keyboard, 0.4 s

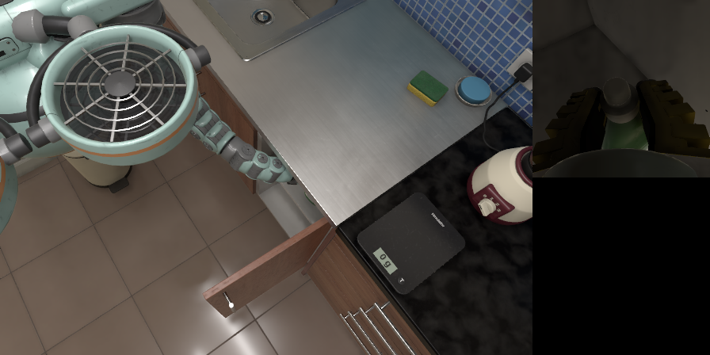R 218 1075 480, 90 42 12, 13 0 -99, 27. Camera 1282, 3 92 40, 100 -4 0

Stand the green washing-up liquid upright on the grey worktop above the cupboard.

> a54 r9 s43 q4 x22
